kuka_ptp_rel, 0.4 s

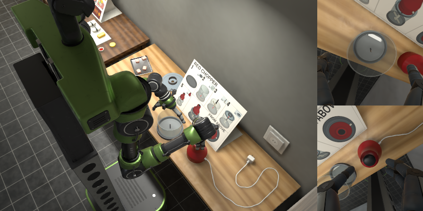R joints 16 -13 128 39 -101 117, 385 -237 967, 0 0 -100, -50 -87 0, 71, tips 0 -45 146, 12 44 147, -12 44 147. L joints -34 -10 121 23 -74 147, 363 -24 940, 2 -4 -100, 38 -92 4, 126, tips 0 90 135, 12 -88 137, -12 -89 137. Torso joints 709. Base. Camera -108 -711 2217, 30 49 -82, 83 -56 -4

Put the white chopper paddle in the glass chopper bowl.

R: GRIP(71.8)
L: PTP_REL {A1 13.81, A2 -6.14, A3 4.28, A4 2.14, A5 0.17, A6 -2.13}
L: SET_thumb({thumb_x 0.0, thumb_y -17.5, thumb_z 9.0})
L: SET_index({index_x 0.0, index_y 14.9, index_z 5.9})
L: SET_middle({middle_x 0.0, middle_y 13.4, middle_z 7.2})
